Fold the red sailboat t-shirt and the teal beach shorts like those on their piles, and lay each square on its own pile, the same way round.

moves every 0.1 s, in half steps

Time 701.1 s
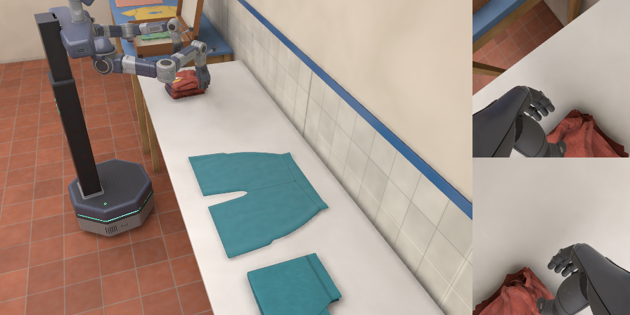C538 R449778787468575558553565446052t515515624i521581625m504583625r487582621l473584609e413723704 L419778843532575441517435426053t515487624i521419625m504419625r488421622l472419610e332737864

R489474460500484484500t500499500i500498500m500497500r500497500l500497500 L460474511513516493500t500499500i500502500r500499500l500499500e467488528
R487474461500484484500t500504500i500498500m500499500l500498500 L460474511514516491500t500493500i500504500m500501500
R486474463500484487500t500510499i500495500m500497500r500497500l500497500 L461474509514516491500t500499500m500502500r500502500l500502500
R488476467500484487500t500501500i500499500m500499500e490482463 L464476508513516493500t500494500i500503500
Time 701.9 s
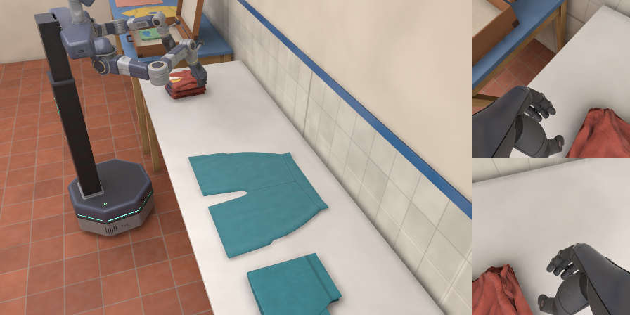C538 R445768772472582549578549462041t515520624i521575625m504578626r487576621l473578609e408717685 L403768848526582450490451414034t515475623i521428625m504424625r488424622l472422610e317734874

R490480472498484487500t500500501i500498500m500497500r500498500l500498500 L471480507512516495500t500496500i500503500m500503500r500502500l500503500
R489480474498484487500t500503500i500497500m500497500 L474482506512516495500t500505501i500499501
R488480476498484487500t501509498i500494499m500496499r500498500l500498500 L472482506512516495500t500501500m500500501r500502500l500502500
R489482478498484487500t500501500i500499500m500499500 L475482505512516495500t500503500i501500500m500502500e475490509
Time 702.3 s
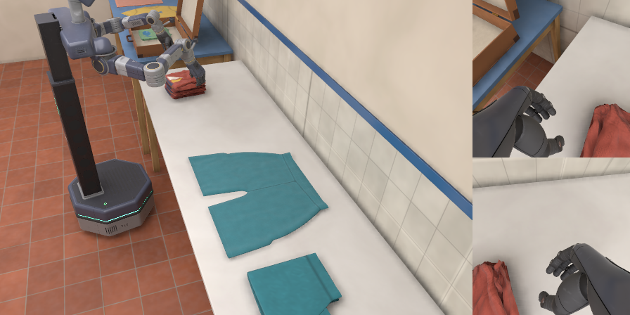C538 R443764766474586544587541471030t516527623i521570625m504574625r487574621l472576609e405715678 L398764849524586455478459411037t515478624i521427626m504425626r488426622l472425610e310733876

R490484481499486488500t500504500i500498500m500498500r500498500l500498500 L478484504512516495500t500499500i500502500m500501500r500502500l500502500e477486508
R489486483498486490500t499495501i500502500m500497500 L478486504511514497500t500494499i500504499m500502499
R490486485498486490500t500499500i500499500m500499500r500498500l500498500 L478486502509514496500t500498500i500502500m500501500r500502500
R491486486498488490500t500497500i500501500m500498500 L481486501509512496500t501493499i500505499m500503500
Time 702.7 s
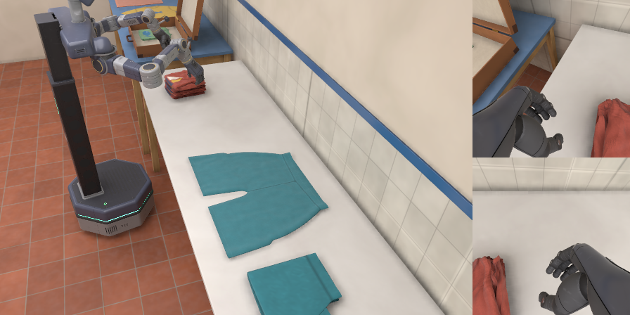C538 R441761763477588541592533480032t515524624i521570625m504572625r487572621l472574609e402714673 L393761850522589459466467412031t515475624i521430625m504428625r488428622l472426610e305731878

R490488488498490490500t500501500m500499500l500498500 L484488500506510497500t500501500i500501500m500500501r500502500l500501500
R490490490499490493500t500506499i500498500m500498500r500499500l500499500 L486490501506510497500t500494499i500503499m500502499
R492492494498492495500t500501500i500499500m500499500 L488492501505508498500t499504501i500498501m500501500
Rt500506499i500496500m500498500
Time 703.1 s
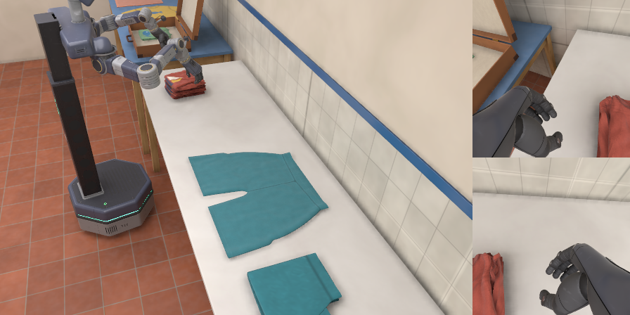C538 R440760761479590538595528486028t515527624i521569625m504571625r487571621l472573609e400713670 L391759851521590462461472412026t515472623i521432625m504430625r488430622l472427610e302730879

Rt500496501i500501500m500499500
Lt500502500
hold
B501499498
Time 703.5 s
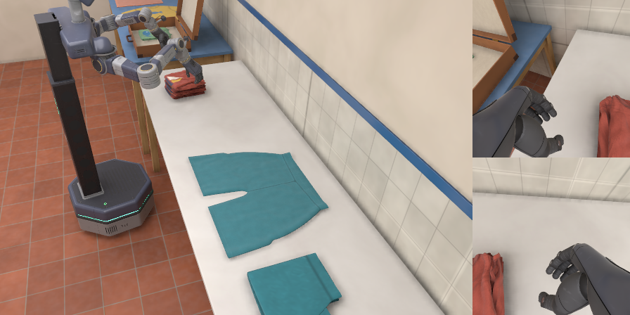C538 R440760761479590538595528486031t515524625i521570625m504570625r487570621l472573609e400713670 L391759851520590462461472413031t515477624i521430626m504430625r488430622l472427610e302730879

B503497493
B507494485
B511491477
B514488469
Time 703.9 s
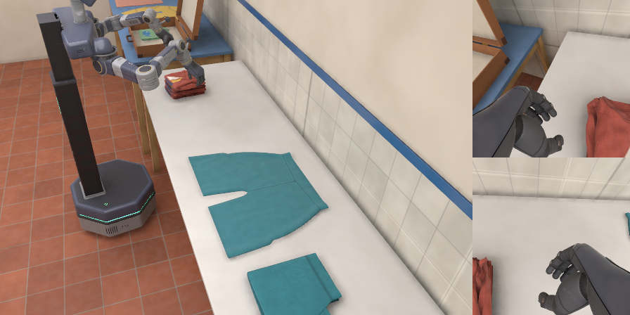C538 R444759752481590539594528481031t515524625i521570625m504570625r487570621l472573609e400713665 L400759845519590460456472415031t515477624i521430626m504430625r488430622l472427610e311730878

B517485462
B520483455
L497498497501500498500 B523480448
L499498497 B526477442
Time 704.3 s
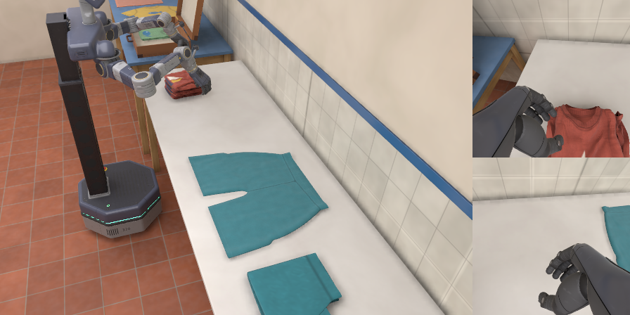C538 R455759728487590541590528467031t515524625i521570625m504570625r487570621l472573609e399713649 L425759826513590458444472422031t515477624i521430626m504430625r488430622l472427610e339730872

B528475437
B529473433
B531471428
B533470424
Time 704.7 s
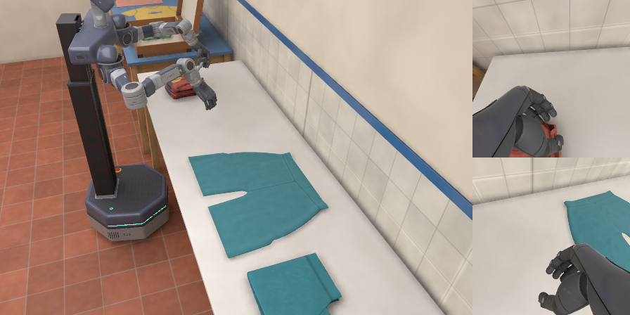C538 R464760690496590543581528449031t515524625i521570625m504570625r487570621l472573609e393713626 L456760792504590456429472436031t515477624i521430626m504430625r488430622l472427610e380730856

B534469422
B535468420
B535467419
B535467418
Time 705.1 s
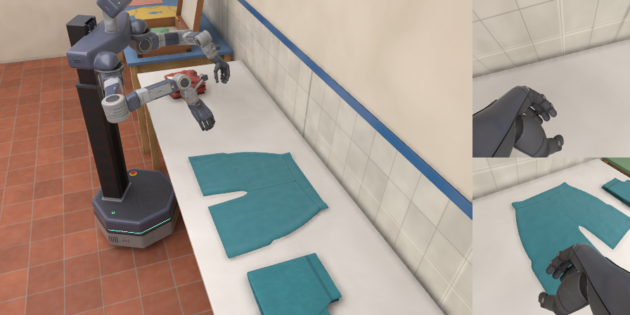C538 R465760644507590543566528430031t515524625i521570625m504570625r487570621l472573609e379713600 L481760745493590457415472455031t515477624i521430626m504430625r488430622l472427610e423730827

B535467419
B535467420
B534468421
B533470424
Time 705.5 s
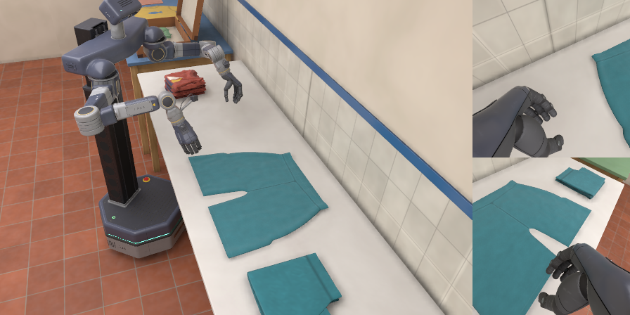C538 R453760600517590540547528416031t515524625i521570625m504570625r487570621l472573609e360713578 L494760694483590460407472478031t515477624i521430626m504430625r488430622l472427610e458730787

B531471428
B530473432
B528475436
B525477442
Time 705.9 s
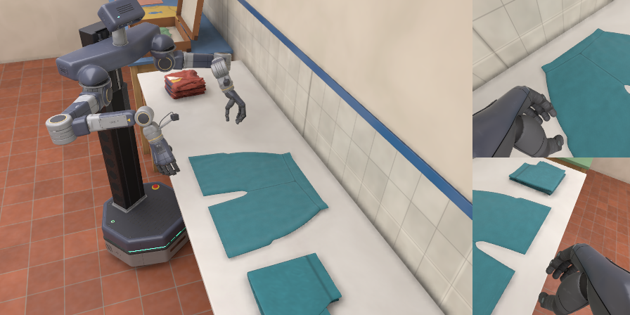C538 R436760566525590536529528409031t515524625i521570625m504570625r487570621l472573609e339713564 L495759650475590464404472497031t515477624i521430626m504430625r488430622l472427610e479730747

B523479448
B520482455
B517486462
B514489469
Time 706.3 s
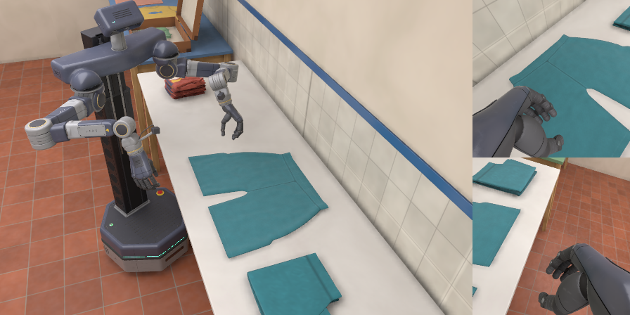C538 R421760547530590532517528406031t515524625i521570625m504570625r487570621l472573609e324713557 L491759622471590468404472510031t515477624i521430626m504430625r488430622l472427610e489730718

B511491476
B507494484
B504497492
hold
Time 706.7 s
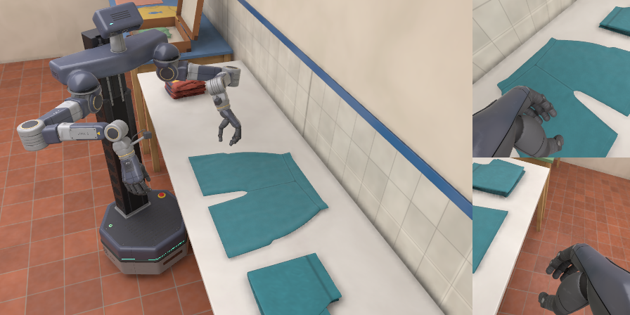C538 R416760541531590531513528405031t515524625i521570625m504570625r487570621l472573609e318713555 L489759613469590469405472514031t515477624i521430626m504430625r488430622l472427610e491730707

hold
hold
hold
hold
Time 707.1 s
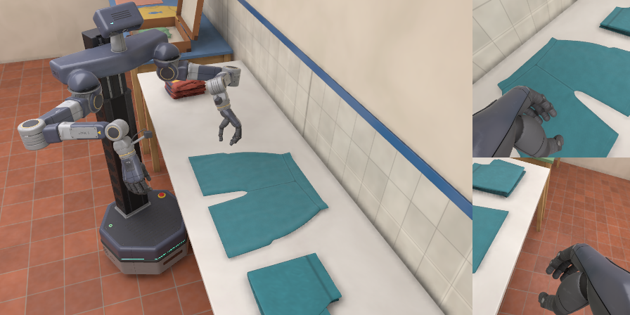C538 R416760542531590531513528405031t515524625i521570625m504570625r487570621l472573609e318713555 L489759614469590469405472514031t515477624i521430626m504430625r488430622l472427610e491730707

hold
hold
hold
R503498517497498500500 L507500507501504499500
R506498531496496501500 L516500513500508497500
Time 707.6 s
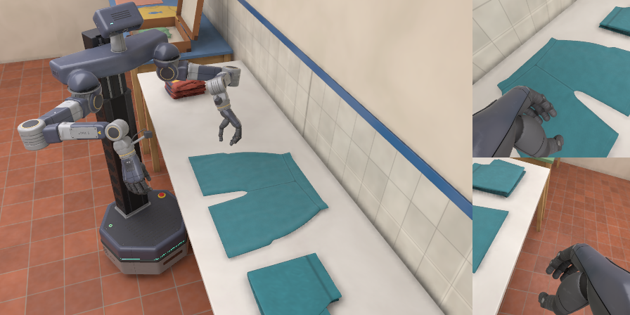C538 R417760543531590530513528405031t515524625i521570625m504570625r487570621l472573609e318713555 L490760614469590470405473515031t515477624i521430626m504430625r488430622l472427610e491730708

R509498537496496501500 L521500515500510497500
R509500539496496501500m500501500 L523500517501512496500r500499500
R509500542494496503500 L523500517503514494500
R510498544494494503500e523484494 L523502517501514496500
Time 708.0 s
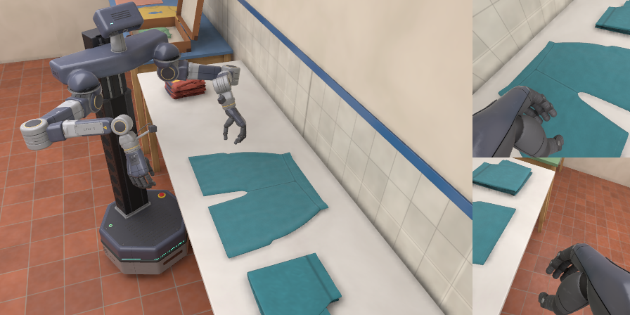C538 R419760551528592528516524404032t515523625i521570625m504570625r487570621l472573609e322712554 L495760617469591474406475523031t515477624i521430626m504430625r488429622l472427610e490731712

R512498545494494503500 L526502517503514497500
R512500548493494502500r500501500 L527502518503514494500i500499499
R513502549493494502500 L529504519503514494500
R513502552494492503500 L529506519503516494500i500499500
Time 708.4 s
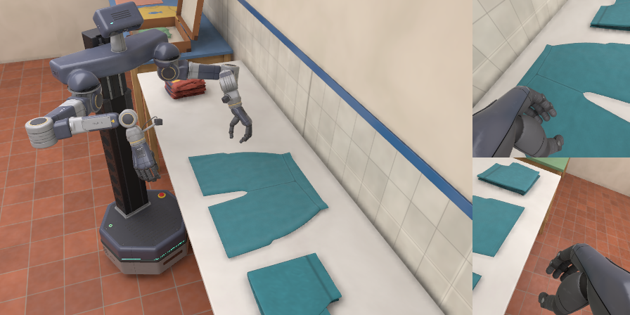C538 R422760561525594524520520404032t515523625i521570625m504571625r487571621l472573609e328709552 L501761621470593479408478533032t515477624i521430625m504430625r488429622l472427610e489732716

R513500552494492503500e542484494 L531506519503516494500e497498520
R515502554492494503500l500501500e545482494 L531506519503516494500
R515502554492494503500e554486496 L533504521503518494500
R515502556493492502500e557488499 L533506521503518494500
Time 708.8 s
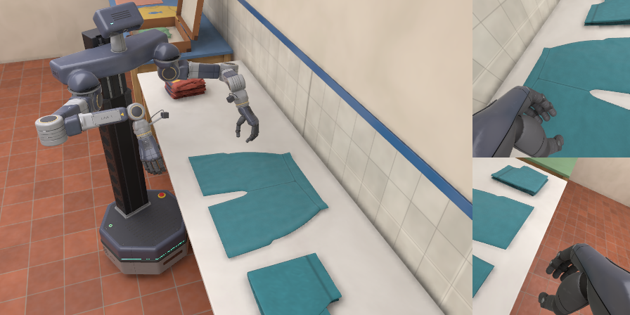C538 R425761572522595520525515404032t515523625i521570625m504571625r487571621l472573609e338706551 L508763625471595485413480544032t515477624i521429625m504430625r488429622l472427610e489732720

R516502558493492504500 L534508519503518494500
R516504558493492504500t500499500i500501500 L534508519503518494500t500501500m500499500l500499500
R518504556492492503500 L534508519503518494500
R518504556492492503500 L533510521503518494500
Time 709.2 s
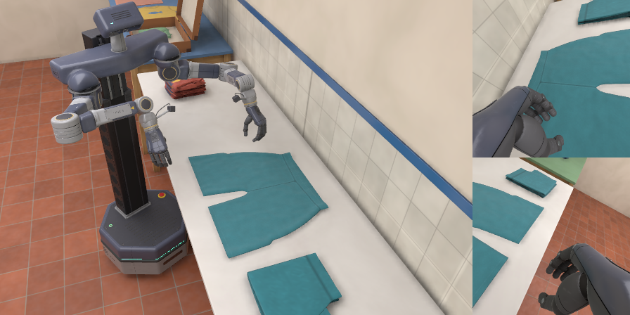C538 R429762584518597516530510405033t515523625i521571625m504571625r487571621l472573609e352704552 L516765630473596491419482556033t514477624i521429625m504429625r488429622l472426610e488732722

R516504558492492503500e572488515 L534510519501520493500
R518506556492492503500m500501500e572486520 L534510519501520493500r500499500
R519506558492492503500 L534510519504520493500
R519506558492492503500 L536512518504520493500
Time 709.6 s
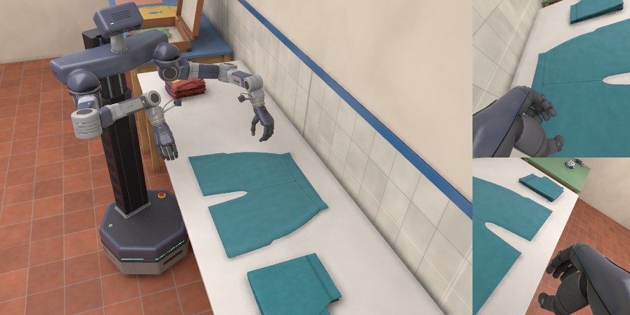C538 R434763597515598510536504407033t515523625i521571625m504571625r487571621l472573609e369701556 L525767634477597497427485567033t514477624i521429625m504429625r488428622l472426610e487734723

R519506555492492503500 L536512518503520494500e501498496
R519508555493492504500r500501500l500501500 L536512518501518493500i500499500e500498500
R519508558494496503500 L537510519498518490500
R519510558494500503500 L538512521496516490500
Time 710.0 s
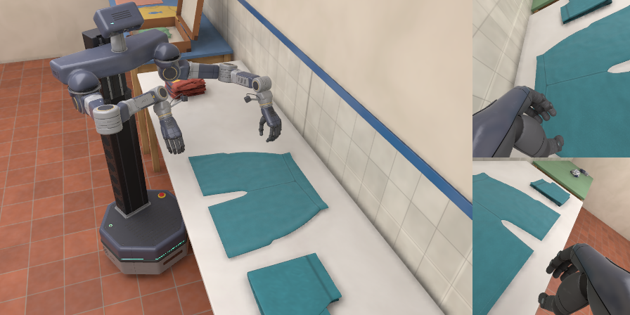C538 R439765609512599505540500408033t515523625i521571625m504572625r487572621l472574609e385702564 L533770638482598501437488577033t514477624i521429626m504429625r488428622l472426610e487734723

R522512561496502504500e569506553 L543512522496516490500
R525516563496504504500t500499500i500501500e567498560 L544514521496516490500t501501500m500499500
R526520562496504504500e562498563 L543516519496514490500
R525522560496504504500e556494569 L543516519496514490500
